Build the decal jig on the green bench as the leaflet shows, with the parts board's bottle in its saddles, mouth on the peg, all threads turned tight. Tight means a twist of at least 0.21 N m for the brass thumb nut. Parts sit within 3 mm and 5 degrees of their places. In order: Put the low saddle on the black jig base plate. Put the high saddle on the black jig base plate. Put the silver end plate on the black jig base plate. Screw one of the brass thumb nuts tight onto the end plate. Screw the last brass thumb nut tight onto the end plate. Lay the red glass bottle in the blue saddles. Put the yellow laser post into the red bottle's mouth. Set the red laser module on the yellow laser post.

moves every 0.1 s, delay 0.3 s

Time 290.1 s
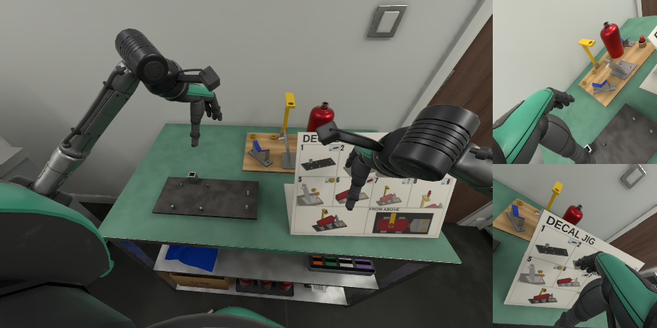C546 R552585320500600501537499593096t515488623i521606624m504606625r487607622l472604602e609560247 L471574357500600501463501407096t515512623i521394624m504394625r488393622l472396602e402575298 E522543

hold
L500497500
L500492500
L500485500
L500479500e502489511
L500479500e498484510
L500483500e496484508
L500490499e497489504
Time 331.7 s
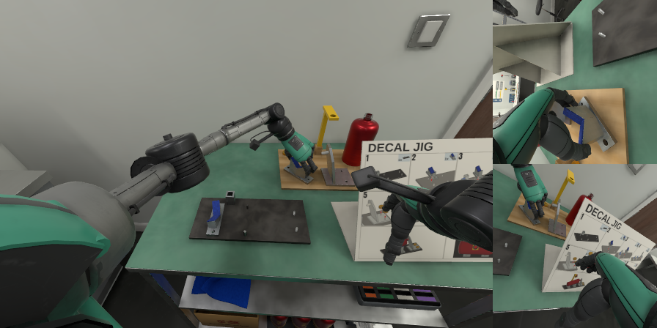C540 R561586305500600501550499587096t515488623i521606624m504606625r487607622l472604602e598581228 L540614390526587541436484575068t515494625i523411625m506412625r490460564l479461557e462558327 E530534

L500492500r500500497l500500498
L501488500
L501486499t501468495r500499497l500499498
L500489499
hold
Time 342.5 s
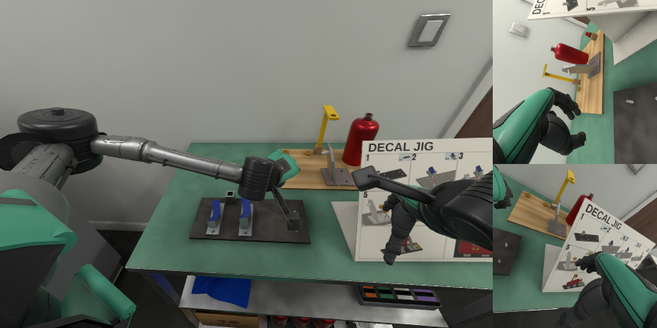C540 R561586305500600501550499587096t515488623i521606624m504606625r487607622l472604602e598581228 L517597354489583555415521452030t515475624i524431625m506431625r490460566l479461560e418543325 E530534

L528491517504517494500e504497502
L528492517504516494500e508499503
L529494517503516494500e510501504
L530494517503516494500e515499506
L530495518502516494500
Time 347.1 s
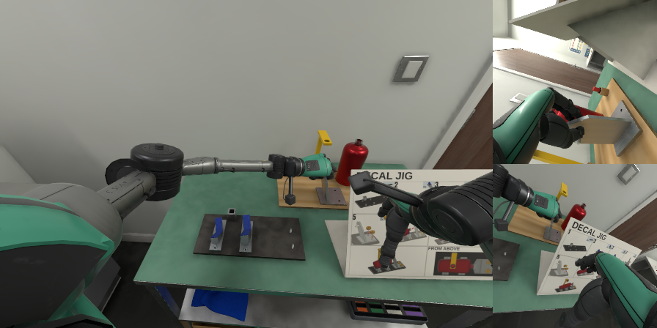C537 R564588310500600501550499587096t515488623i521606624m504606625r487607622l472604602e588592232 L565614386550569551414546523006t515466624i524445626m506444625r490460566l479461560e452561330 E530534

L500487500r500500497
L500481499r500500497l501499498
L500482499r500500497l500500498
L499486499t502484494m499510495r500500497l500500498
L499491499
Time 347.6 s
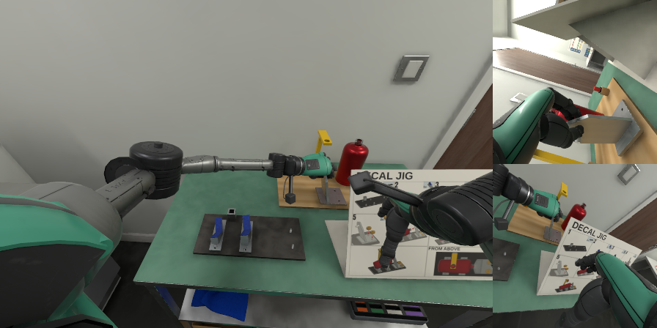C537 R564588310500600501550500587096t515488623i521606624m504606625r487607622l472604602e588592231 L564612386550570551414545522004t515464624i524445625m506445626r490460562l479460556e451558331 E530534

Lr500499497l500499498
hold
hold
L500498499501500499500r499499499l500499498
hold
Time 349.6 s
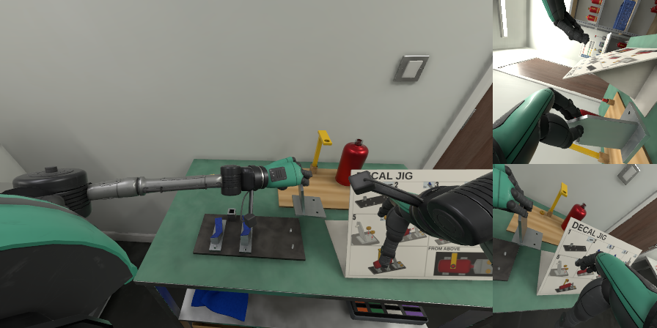C537 R564588310500600501550500587096t515488623i521606624m504606625r487607622l472604602e588592232 L531597358555562556418552523004t515463624i524445625m506444626r490457556l478458551e404564312 E530534

L476510478501500498500t503485495i498508497m500512494
L476516479
L477519481500500498500
L482518486
L488514491500499499500
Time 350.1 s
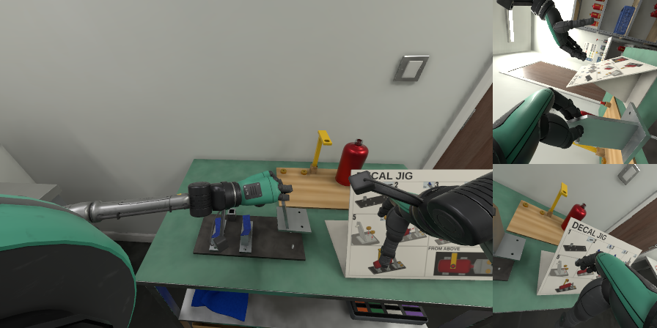C537 R564588310500600501550500587096t515488623i521606624m504606625r487607622l472604602e588592232 L517600345557560556420554524004t515464624i524446625m506444626r490457556l478458551e392567295 E530534

hold
hold
hold
hold
L500501498501500498500
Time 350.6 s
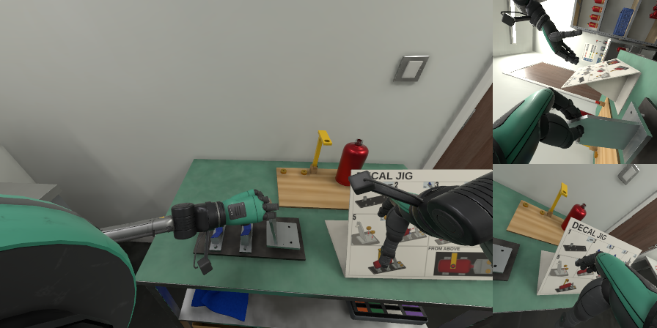C537 R564588310500600501550500587096t515488623i521606624m504606625r487607622l472604602e588592232 L511606340558559557420555524004t516464624i524446625m507444626r490457556l478458551e389571287 E530534

L500503498502500497500
L501505498503500496500
L501506499503500496500
L501507499
L500507499501500498500
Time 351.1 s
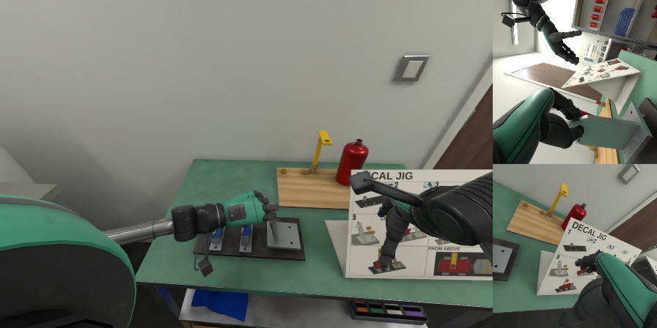C537 R564588310500600501550499587096t515488623i521606624m504606625r487607622l472604602e588592232 L511607340559556558422557525004t516464624i524446625m507445626r490457556l478458551e390575284 E530534

L500506499
L500505499
hold
hold
hold
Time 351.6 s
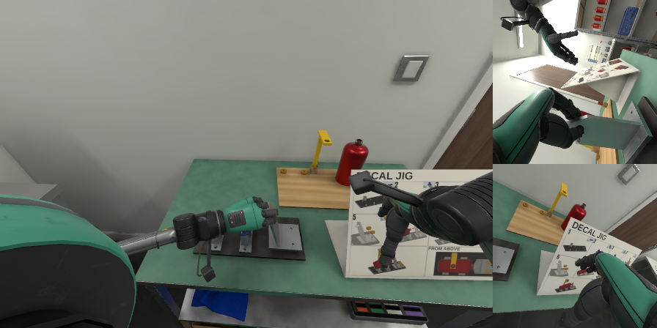C537 R564588310500600501550500587096t515488623i521606624m504606625r487607622l472604602e588592232 L511611340561553559424559526004t516464624i524446625m507444626r490457556l478458551e392579280 E530534

L500501499
L500504499
L500506499501500499500
L500505500
L500503499
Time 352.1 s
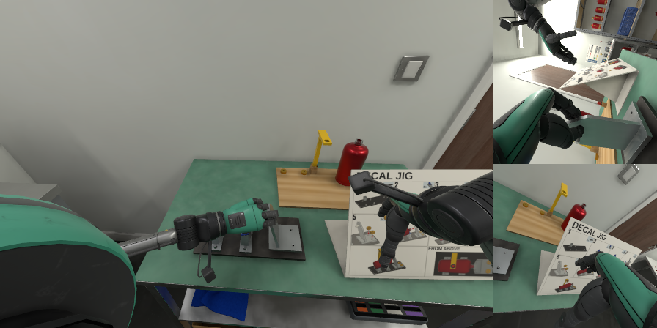C537 R564588310500600501550500587096t515488623i521606624m504606625r487607622l472604602e588592232 L511612340561553559423559526004t516464624i524446625m507444626r490457556l478458551e392580280 E530534

Li498507497m498512493
hold
L500501500
L500501500t503489497i499505498m500510495
Lt501496499i500502499m500503498
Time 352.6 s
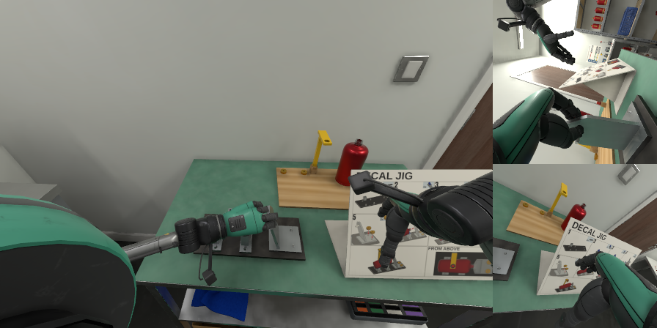C537 R564588310500600501550499587096t515488623i521606624m504606625r487607622l472604602e588592232 L511614340561552559424559527005t514464624i523445625m506444627r490457556l478458551e393581279 E530534

Lt500501500i500499500m501500500
L499500500t500502500i500499500m500499500
Lt500502500i500499500m500499500
L499499499t501503500i500498500m500498499
L498498498t501506500i500494500m500494499r500501501l500501501
L494494494t500510500i500489499m500488498r500500503
L489489490t500507500i500491500m500491499r500501504l501502505
L486482486m500496500r500503504l501501504
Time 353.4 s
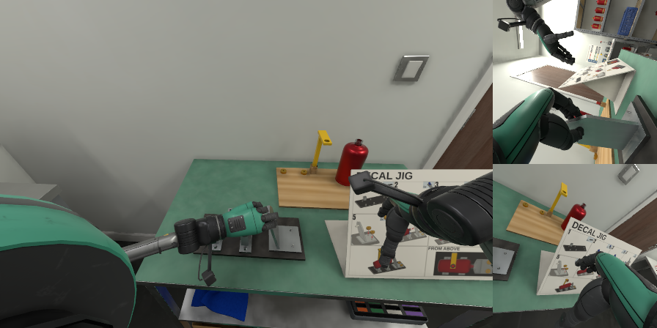C537 R564588310500600501550500587096t515488623i521606624m504606625r487607622l472604602e588592232 L511614339561552559424559527013t515468624i523441625m506439626r490457556l478459551e392581278 E530534

L485474485500499501500r500502505
L490464490r500500504l500500502
L495457496r500499503
L499460500r500500502l500500502
L500470501r500500502l500500502
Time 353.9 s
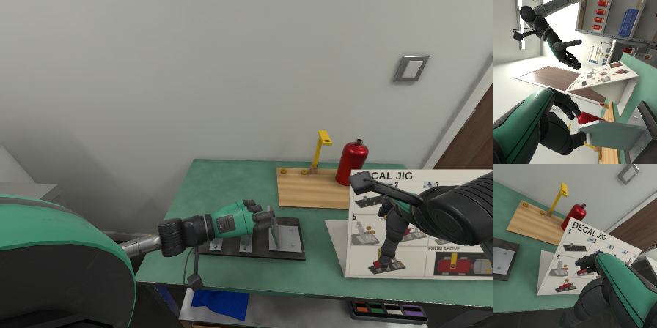C537 R564588310500600501550499587096t515488623i521606624m504606625r487607622l472604602e588592232 L505603334560553560423559526029t515475624i523432625m506431626r490460563l479460556e385572273 E530534

L501483501
Lr500500501
Ll501500501
hold
B500500499
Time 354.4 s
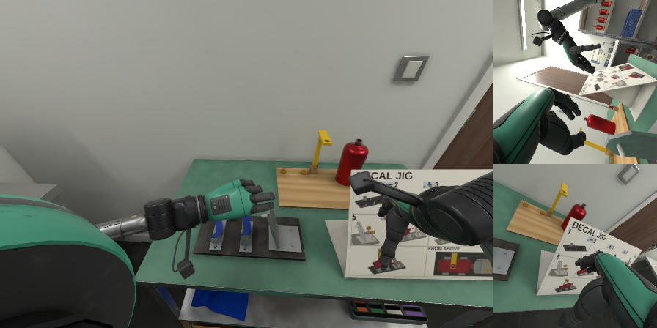C537 R564588310500600501550500587096t515488623i521606624m504606625r487607622l472604602e588592232 L505590334560553560423559526029t515475624i523432625m506431626r490459566l478460559e382564276 E530534

B503496491
B508488476
B513480458
L505500500 B516473444
B519468434
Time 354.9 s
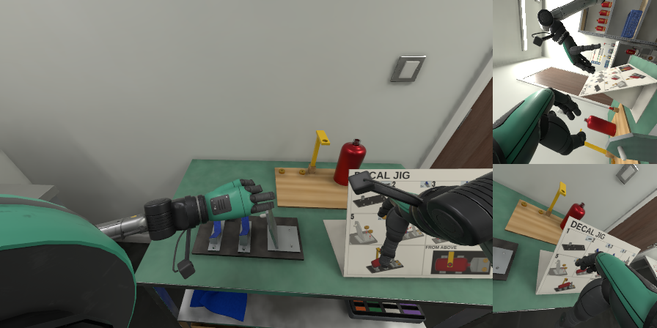C537 R564587310501600501550499587096t515488623i521606624m504606625r487607622l472604602e590592232 L505590334561552560424559526029t515475624i523432625m506431626r490459566l479460559e384564276 E530534

B520465430
B520467431
B518470438
B515476449
B510483465
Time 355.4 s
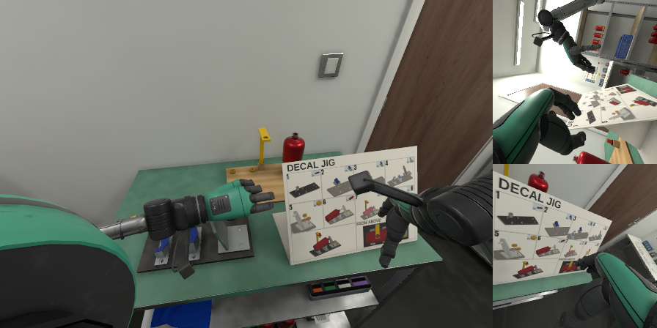C537 R564588310500600501550500586096t515488623i521606624m504606625r487607622l472604602e588592232 L504590333560553560423559526029t515475624i523432625m506431626r490459566l479460559e382564276 E530534

B505492483
hold
hold
hold
hold
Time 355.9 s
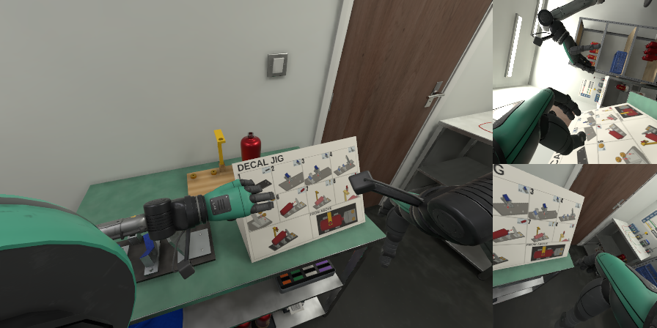C537 R564588310499600501550500587096t515488623i521606624m504606625r487607622l472604602e588592232 L504590333560553560423558526029t515475624i523432625m506431626r490459566l479460559e382564276 E530534

hold
hold
hold
hold
L498494506500498499500t500505501i500494500m500495500
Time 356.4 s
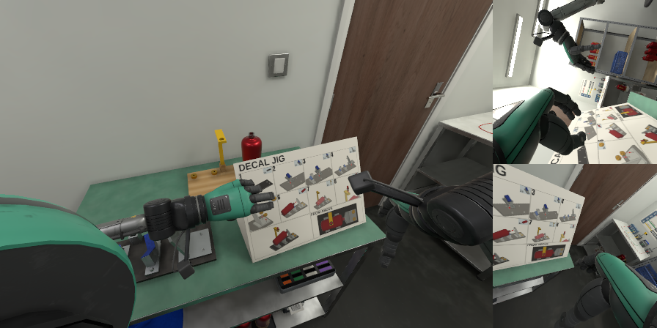C537 R564588310500600501550500587096t515488623i521606624m504606625r487607622l472604602e588592232 L504590333560553560423559526029t515475624i523432625m506431626r490459566l479460559e382564276 E530534

L498488513499496497500t500507501i500493500m500493500
L496478524499493494500t500506500
L494471532499490493500
L493465538499488492500
L492463540499488491500
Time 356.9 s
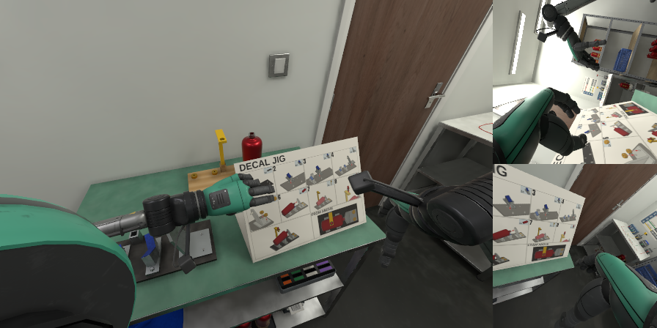C537 R564588310500600501550499587096t515488623i521606624m504606625r487607622l472604602e588592232 L503586339560551562425562521041t515481625i523426625m506425626r490459566l479460559e383565276 E530534

L490464541499487491500
L487467541499486491500
L483470541498486492500
L479474541498485493500
L475478541498484494500
